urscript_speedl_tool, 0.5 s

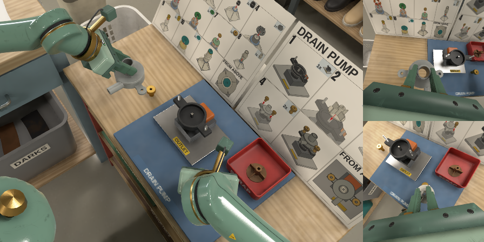R 69 706 267, 8 85 52, 99 0 -15, 15. L -121 647 527, 54 80 26, 44 0 -90, 30. Base. Camera 831, 1 87 50, 100 -2 0

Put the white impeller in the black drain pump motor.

speedl(in_tool([0.195, -0.060, 0.036, 0.01, -0.01, -0.01]), a=5) # right
rq_move(255) # right
speedl(in_tool([0.000, 0.000, 0.000, 0.00, 0.00, 0.00]), a=5) # left
rq_move(207) # left
set_base([0.000, 0.000, 0.000])
